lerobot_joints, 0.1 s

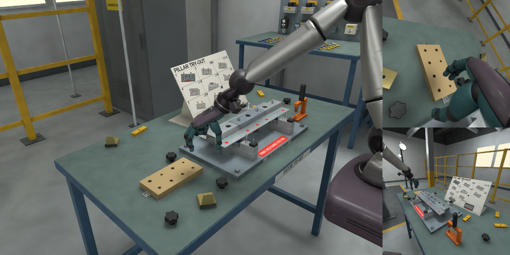R joints 22 30 47 108 -15 17 -16, 520 191 107, 0 -1 -100, 73 69 0, 68, tips 16 5 124, 24 88 126, 7 88 126, -10 40 66, -21 39 59. Torso joints 685. Base. Camera -51 794 591, 65 -62 -45, -70 -71 -4
{"j1.pos": 22.4, "j2.pos": 30.0, "j3.pos": 46.8, "j4.pos": 108.1, "j5.pos": -15.2, "j6.pos": 17.1, "j7.pos": -16.4, "grip.pos": 71, "thumb_x.pos": 15.5, "thumb_y.pos": 5.0, "thumb_z.pos": 124.5, "index_x.pos": 23.8, "index_y.pos": 88.0, "index_z.pos": 125.7, "middle_x.pos": 6.7, "middle_y.pos": 87.9, "middle_z.pos": 125.7, "ring_x.pos": -9.9, "ring_y.pos": 40.2, "ring_z.pos": 65.9, "little_x.pos": -21.5, "little_y.pos": 38.9, "little_z.pos": 59.4, "t1.pos": 685.1, "forward.pos": 0.0, "left.pos": 0.0, "turn_left.pos": 0.0}

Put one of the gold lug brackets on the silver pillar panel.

{"j1.pos": 11.8, "j2.pos": 35.7, "j3.pos": 44.4, "j4.pos": 104.8, "j5.pos": -18.8, "j6.pos": 16.0, "j7.pos": -16.8, "grip.pos": 71, "thumb_x.pos": 15.6, "thumb_y.pos": 4.9, "thumb_z.pos": 124.4, "index_x.pos": 23.8, "index_y.pos": 88.2, "index_z.pos": 125.7, "middle_x.pos": 6.8, "middle_y.pos": 88.1, "middle_z.pos": 125.7, "ring_x.pos": -9.9, "ring_y.pos": 40.2, "ring_z.pos": 65.3, "little_x.pos": -21.5, "little_y.pos": 39.1, "little_z.pos": 59.5, "t1.pos": 685.1, "forward.pos": 0.1, "left.pos": 0.0, "turn_left.pos": 0.0}
